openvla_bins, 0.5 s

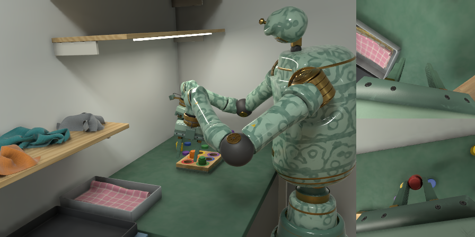R 4 45 1793, -25 91 33, 35 -24 91, 33. L 31 133 1248, -15 95 26, 98 18 -8, 51. Base. Camera 579, -5 -97 -24

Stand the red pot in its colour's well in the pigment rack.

138 144 60 127 95 119 62 128 128 128 128 128 128 117 128 128 128
